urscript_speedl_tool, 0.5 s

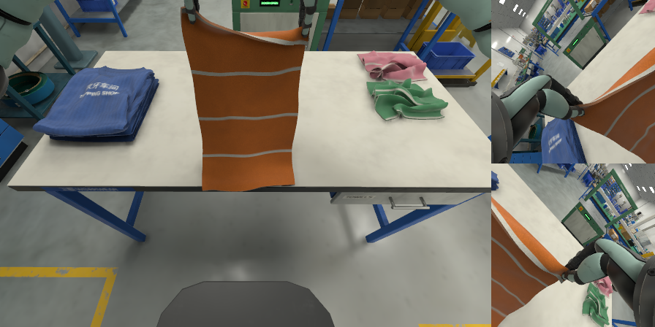R 116 185 447, 1 100 -1, 0 1 100, 1, tips 13 28 105, 16 42 105, 7 42 107. L -99 161 448, 0 100 4, 0 4 -100, 0, tips 13 -29 106, 18 -41 105, 3 -42 105. Base. Head 0 46. Camera 1307, 0 83 56, 100 0 0

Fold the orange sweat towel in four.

speedl(in_tool([0.000, 0.090, 0.073, 0.00, 0.00, 0.00]), a=5) # right
rq_move(255) # right
set_thumb([0.000, 0.000, 0.000]) # right
set_index([0.000, 0.000, 0.000]) # right
set_middle([0.000, 0.000, 0.000]) # right
speedl(in_tool([0.000, -0.087, 0.079, 0.00, 0.00, 0.00]), a=5) # left
rq_move(255) # left
set_thumb([0.000, 0.000, 0.000]) # left
set_index([0.000, 0.000, 0.000]) # left
set_middle([0.000, 0.000, 0.000]) # left
set_base([0.000, 0.000, 0.000])
set_head([0.00, 0.00])
